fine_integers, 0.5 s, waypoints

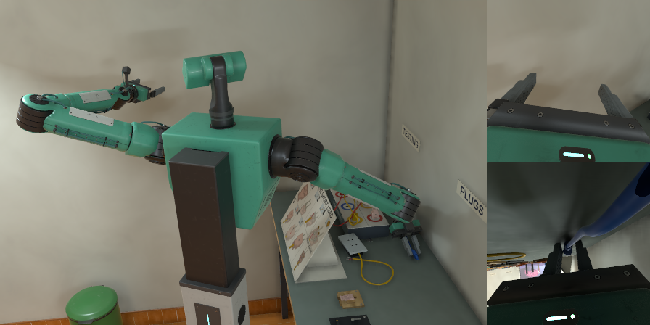R 441 -568 15, -68 -43 -60, 54 -84 0, 24. L 421 500 635, 100 -3 -7, -5 -97 -22, 110. Base. Camera -1217 -631 1165, 83 37 -42, 38 -92 -7
44080,-56758,1517,24993,7305,-12536,2359,42086,49997,63525,-21910,2806,-20475,11000,0,0,0

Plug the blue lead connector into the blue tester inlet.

44042,-56784,2092,25320,7626,-11972,0,42163,49897,63552,-21894,2807,-20488,11000,17,-2,-2
